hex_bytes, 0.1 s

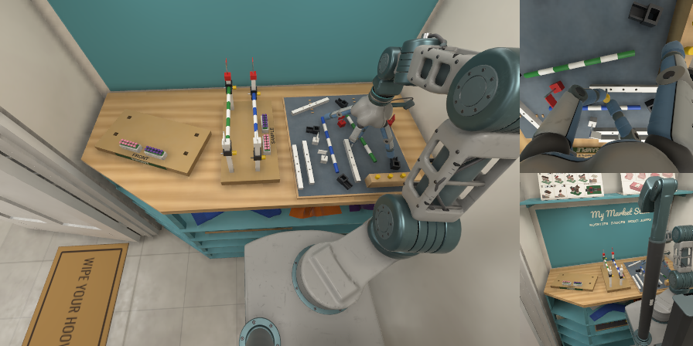R 317 590 479, 0 100 0, -67 0 -74, 8, tips 0 -14 158, 114 0 146, 0 14 158, -118 0 143. Base. Camera 673, 0 87 50, 100 0 0

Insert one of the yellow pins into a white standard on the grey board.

808812807800800800FFF800800800800800800800800800800800800800800800
